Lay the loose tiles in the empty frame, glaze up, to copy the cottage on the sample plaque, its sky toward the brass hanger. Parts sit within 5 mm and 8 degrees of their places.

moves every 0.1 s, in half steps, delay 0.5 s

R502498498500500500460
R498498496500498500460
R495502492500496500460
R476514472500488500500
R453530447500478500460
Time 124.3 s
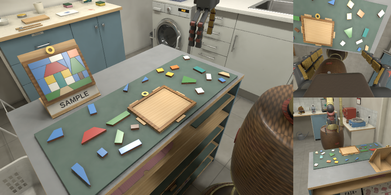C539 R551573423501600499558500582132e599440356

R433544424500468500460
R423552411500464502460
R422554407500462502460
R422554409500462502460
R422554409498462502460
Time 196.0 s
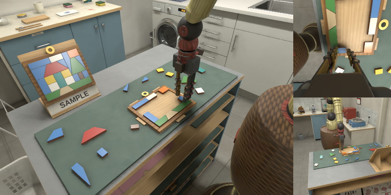C539 R534623405501600500432501573036e571461373

R573512549502548500500
R558510536502540498500
R537506522502524498500
R517504511500512498500
R506500502
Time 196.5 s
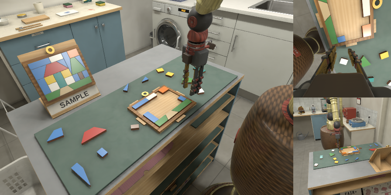C539 R542619411500600499448501585044e578458375

hold
R502496498502500500500
hold
hold
R500506498
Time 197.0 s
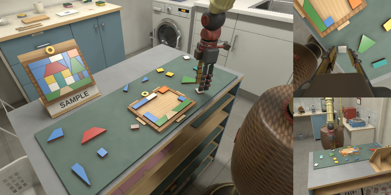C539 R556622420500600499478501598044e583460381

R500514498
R500524498
R500526500500500500487
R502520498
R502508498
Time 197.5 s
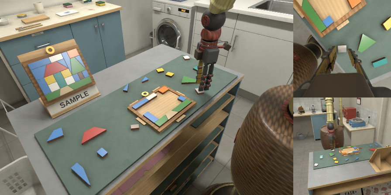C539 R557622421500600499480501598044e583460381

hold
hold
hold
R500498500
hold
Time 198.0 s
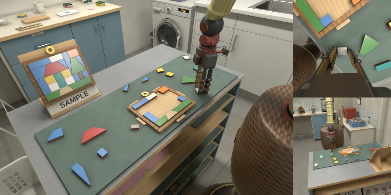C539 R556628421500600499479501598044e581464384

hold
hold
R500488498
R500478498
R496468494502504500500
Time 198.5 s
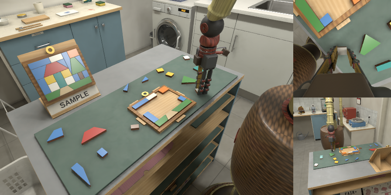C539 R557628420500600499479501598035e581464384

R487464485500510500500
R458462463500526500500
R428466439500542500500
R405476422500556500500
R397484415498560502500
R395494413498562502500
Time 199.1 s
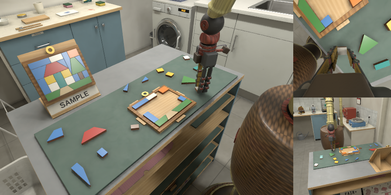C539 R556625420500600499480501598034e582461382

R397502413498562504500
R397508415498564504500
R401512418498562504500
R414512428498554502500
R433510444498542502500
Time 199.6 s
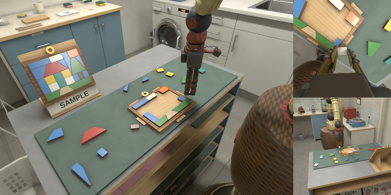C539 R541619408501600501512499599034e575458370

R460506465496526504500
R483502483498512504500
hold
hold
R502498500
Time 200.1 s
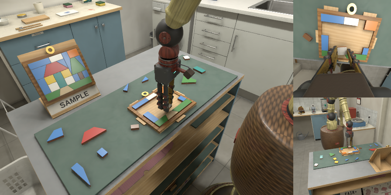C539 R515620388502600502561498579034e561461361

hold
hold
R502498502
R502502502
R502506504
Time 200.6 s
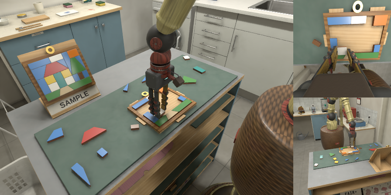C539 R508622381500600500573499569034e558463359

R504508502
R504508500
R504506500
R502504500
R502500498
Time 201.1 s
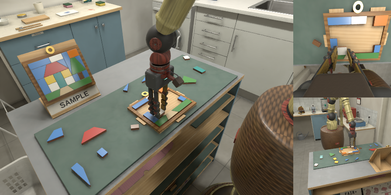C539 R507622381501600501573499569034e558463360

R502498496500500500510
R502498502500500500505
hold
hold
R504496500
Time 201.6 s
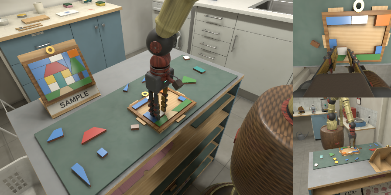C539 R508625382501600500573499569034e556465360

hold
hold
R502498500
hold
hold
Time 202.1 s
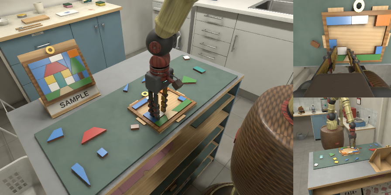C539 R507625382501600500573499569039e556465361

R502496500
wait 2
R504488500
R502478500500500500488
R498468498500496500500
R492466496500488500500
R475474486500470500500
R457484477500450500500
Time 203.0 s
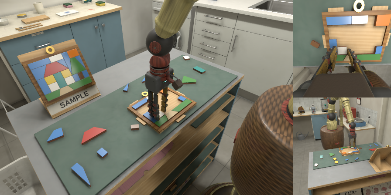C539 R507625381501600500573499569040e556465360

R446496469500436500500
R440504468500430500500
R440508466500430500500
R442510468498432500500
R450510473498440502500
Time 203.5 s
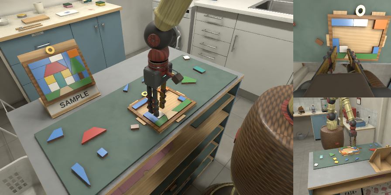C539 R506619381501600501569499573036e558462358

R461510480500452502500
R477504487500470502500
R490500493500486502500
hold
R502498500
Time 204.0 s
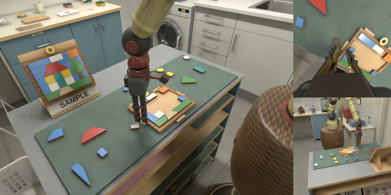C539 R490620372501600501513499599028e549466354

hold
hold
R502504500
R502512500
R502524500
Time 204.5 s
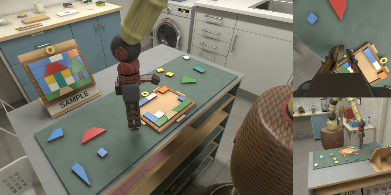C539 R484622369501600501489500599028e545469353

R502526500500500500487
R504520500
R502508500
hold
hold
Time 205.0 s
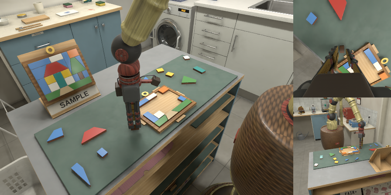C539 R484624369500600500489500599028e545470353

hold
hold
hold
hold
hold
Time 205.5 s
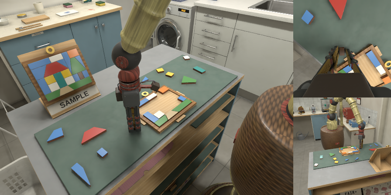C539 R484629369500600500489500599026e542473354

R504488500
R504478500
R508466504500504500500
R517462511500510500500
R542462529500524500500
R569466548500538500500
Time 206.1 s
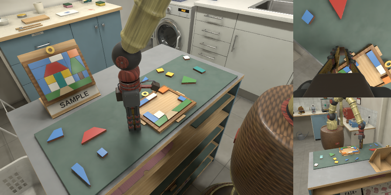C539 R484629369500600500489500599019e542473354

R590474564498550500500
R598484570498556500500
R600494570500556498500
R598500568502556498500
R596508568502556498500
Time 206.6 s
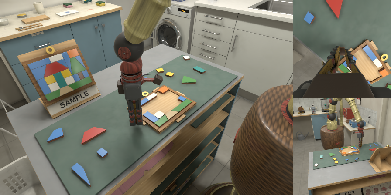C539 R486623370500600501493499600019e548467354

R596512566502556498500
R582512559500548498500
R565508546502536498500
R540506529502522498500
R521504513502512498500
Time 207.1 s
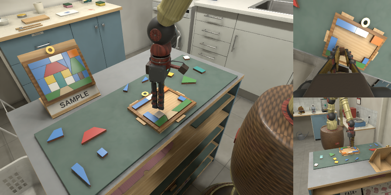C539 R508619386500600499537501593019e562461362

hold
hold
hold
hold
hold
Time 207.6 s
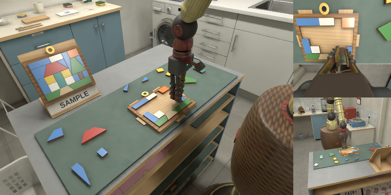C539 R528621400500600500571500571019e569461370

R504500500
R504504500
R502508500
R502510500
R502508500
R502504500
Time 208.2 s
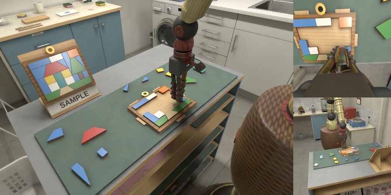C539 R529622401501600500573499568019e569461370

R504500502
R506498500500500502510
R506498500500500500505
R504496500500500500500
hold
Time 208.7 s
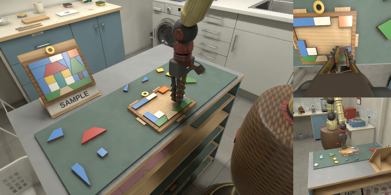C539 R529625401501600500573499568019e567462371

hold
hold
hold
hold
R502488500
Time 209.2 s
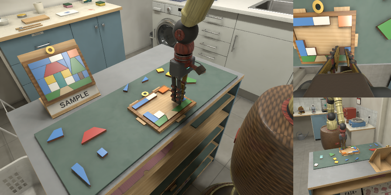C539 R529625401501600500573499568024e567463371

R502480500500500500520
R500468506
R499466518500504500500
R491474552500510500500
R485486583500516500500
R477494609500520500500
R475496617500522500500
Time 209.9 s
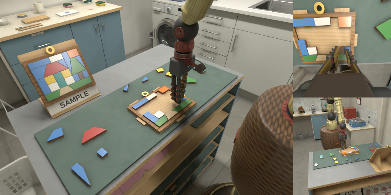C539 R529623402501600500573499568024e569461371

R474498619500522500500
R474496619502522502500
R477498617502522502500
R475502617502522500500
R475508617502522500500
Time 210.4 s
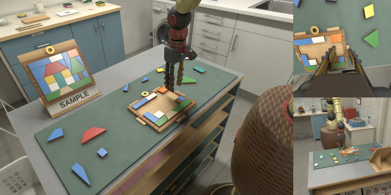C539 R525619419501600500580500559044e569462377

R475512615502520500500
R480512597502518500500
R483508575504514500500
R489504543504510502500
R495498520
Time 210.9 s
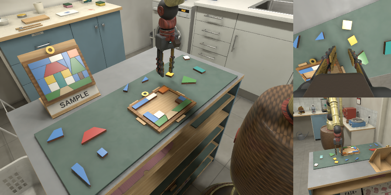C539 R518619449501600499590500543044e565472393

R500498502
hold
hold
hold
hold
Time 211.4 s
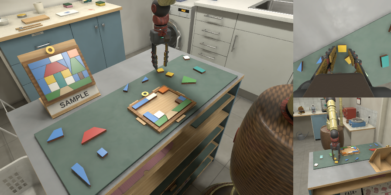C539 R514623469500600499595500531044e561483405

R500496496
R498496494
hold
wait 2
R502504498
R504512500
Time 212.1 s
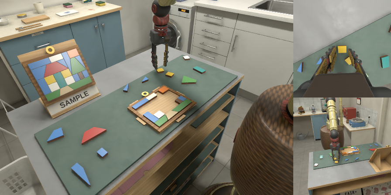C539 R514623470500600500595500531044e561483405

R504522500
R502524500500500500487
R500520498
R500508496
hold
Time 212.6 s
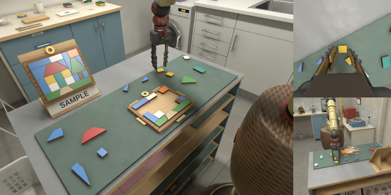C539 R513623469500600500595500531044e561484405

R502496496
hold
hold
hold
hold
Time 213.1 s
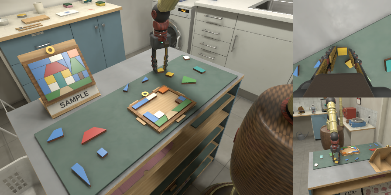C539 R514629469500600500595500531042e560487407

R500488498
R500478496
R499466492
R499462478500496500500
R493462447500492498500
R487464413500488498500
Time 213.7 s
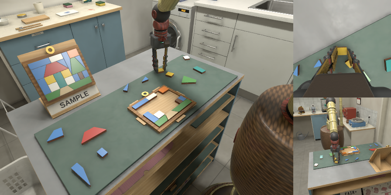C539 R514628469500600500595500531034e560487407

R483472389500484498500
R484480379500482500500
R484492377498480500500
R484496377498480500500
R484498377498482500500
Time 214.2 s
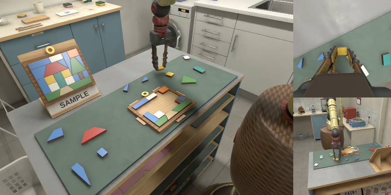C539 R513621463500600500594500534034e561481403

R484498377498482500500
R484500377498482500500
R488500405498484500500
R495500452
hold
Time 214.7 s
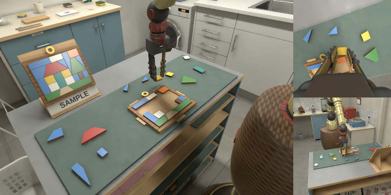C539 R509618436501600501588499548034e560471386

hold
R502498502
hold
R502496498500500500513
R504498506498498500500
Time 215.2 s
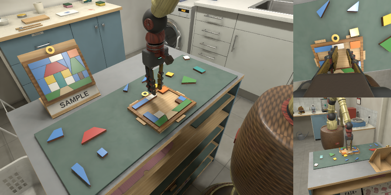C539 R505618411501600501581498559031e558466373

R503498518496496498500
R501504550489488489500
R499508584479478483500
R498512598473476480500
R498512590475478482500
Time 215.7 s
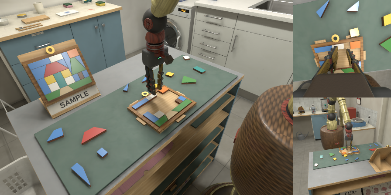C539 R505618411501600500581499559031e558466374

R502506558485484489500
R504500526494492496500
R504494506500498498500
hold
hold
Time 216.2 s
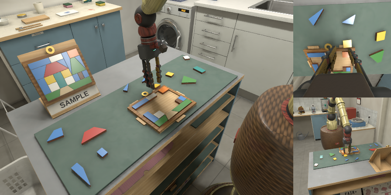C539 R505620425512599488573500569044e552475387

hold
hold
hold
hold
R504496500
